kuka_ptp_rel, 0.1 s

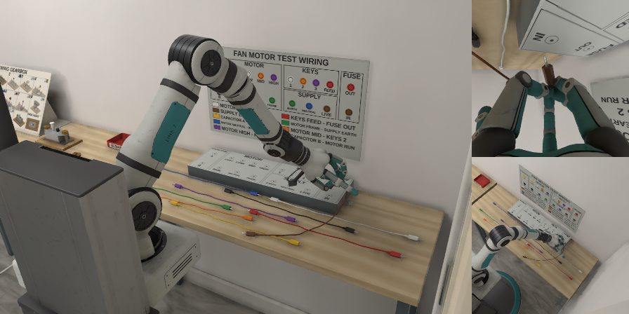R joints 15 33 110 -109 31 110, 665 -292 112, 49 -64 -59, 67 -15 72, 0, tips 0 -4 132, 9 -3 147, 5 5 134, -6 5 134, -111 -36 130. Torso joints 604. Base. Camera -489 -626 814, 75 47 -46, 51 -86 -5

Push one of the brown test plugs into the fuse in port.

PTP_REL {A1 0.01, A2 0.11, A3 0.01, A4 -0.20, A5 0.04, A6 0.23}
GRIP(6.7)
